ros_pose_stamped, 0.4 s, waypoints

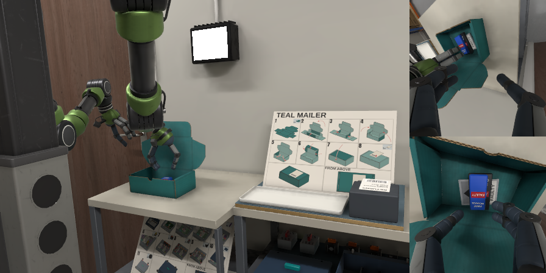R 554 106 93, 6 3 -100, -28 96 1, 50, tips 0 -34 145, 12 33 146, -12 33 146. L 553 288 194, 15 -56 -81, 37 79 -48, 70, tips 0 44 145, 12 -44 147, -12 -44 147. Base. Camera -515 -710 418, 85 50 -16, 50 -87 -6
right_pose: {position: {x: 0.5542, y: 0.1064, z: 0.0930}, orientation: {x: -0.143, y: 0.989, z: 0.009, w: 0.030}}
right_gripper: {position: 0.0502}
right_thumb: {thumb_x: 0.0000, thumb_y: -0.0342, thumb_z: 0.1451}
right_index: {index_x: 0.0115, index_y: 0.0331, index_z: 0.1465}
right_middle: {middle_x: -0.0115, middle_y: 0.0332, middle_z: 0.1464}
left_pose: {position: {x: 0.5532, y: 0.2876, z: 0.1938}, orientation: {x: 0.158, y: 0.939, z: -0.279, w: 0.126}}
left_gripper: {position: 0.0702}
left_thumb: {thumb_x: 0.0000, thumb_y: 0.0437, thumb_z: 0.1454}
left_index: {index_x: 0.0115, index_y: -0.0435, index_z: 0.1467}
left_middle: {middle_x: -0.0115, middle_y: -0.0437, middle_z: 0.1467}
base: {forward: 0.0000, left: 0.0000, turn_left: 0.000}

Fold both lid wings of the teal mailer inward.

right_pose: {position: {x: 0.5292, y: 0.0347, z: 0.1737}, orientation: {x: -0.229, y: 0.962, z: 0.118, w: 0.089}}
right_gripper: {position: 0.0618}
right_thumb: {thumb_x: 0.0000, thumb_y: -0.0402, thumb_z: 0.1452}
right_index: {index_x: 0.0115, index_y: 0.0391, index_z: 0.1465}
right_middle: {middle_x: -0.0115, middle_y: 0.0382, middle_z: 0.1464}
left_pose: {position: {x: 0.5901, y: 0.2621, z: 0.2121}, orientation: {x: 0.293, y: 0.917, z: -0.241, w: 0.126}}
left_gripper: {position: 0.0619}
left_thumb: {thumb_x: 0.0000, thumb_y: 0.0402, thumb_z: 0.1454}
left_index: {index_x: 0.0115, index_y: -0.0386, index_z: 0.1467}
left_middle: {middle_x: -0.0115, middle_y: -0.0389, middle_z: 0.1467}
